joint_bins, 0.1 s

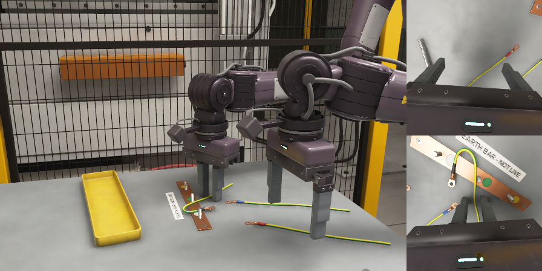R joints 15 -2 -4 78 -18 -94 -7, 524 -160 12, -1 0 -100, 49 -87 0, 24. L joints 10 -5 -22 93 -3 -103 25, 470 58 67, 0 0 -100, 0 -100 0, 110. Torso joints 854. Camera 786 521 345, -33 -90 -28, -94 34 0

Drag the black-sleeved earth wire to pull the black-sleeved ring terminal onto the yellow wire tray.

128 128 128 128 128 128 128 0 128 128 128 128 128 128 128 255 128
